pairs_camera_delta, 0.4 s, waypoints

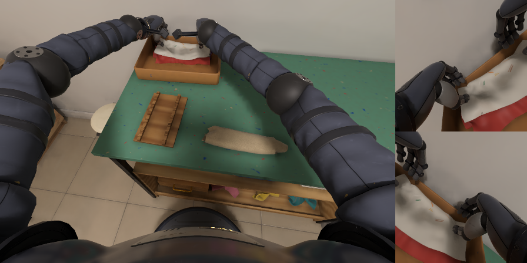R 13 -385 729, -3 10 100, -4 -99 9, 28, tips 15 25 124, 21 68 125, 4 68 125, -13 68 122, -28 69 110. L -148 -400 738, 12 11 99, -24 97 -8, 29, tips 15 -24 124, 21 -68 125, 4 -69 125, -13 -68 122, -28 -67 109. Base. Head 0 58. Camera 1260, 0 -53 -85

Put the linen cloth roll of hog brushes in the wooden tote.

R: position x=-5 y=-10 z=-79 rotation rx=-5.7 ry=-0.5 rz=+0.4 grip=-1 thumb thumb_x=+0 thumb_y=+1 thumb_z=+0 index index_x=+0 index_y=+0 index_z=+0 middle middle_x=+0 middle_y=+1 middle_z=+0 ring ring_x=+0 ring_y=+0 ring_z=+0 little little_x=+1 little_y=+1 little_z=-1 | L: position x=-5 y=-10 z=-79 rotation rx=-5.4 ry=-0.5 rz=+0.2 grip=-2 thumb thumb_x=+0 thumb_y=-2 thumb_z=+0 index index_x=+0 index_y=+1 index_z=+0 middle middle_x=+0 middle_y=+1 middle_z=+0 ring ring_x=+0 ring_y=+0 ring_z=+0 little little_x=+0 little_y=-4 little_z=+0 | base forward=+0 left=+0 turn_left=+0.0 | head pan=+0.1 tilt=+0.0
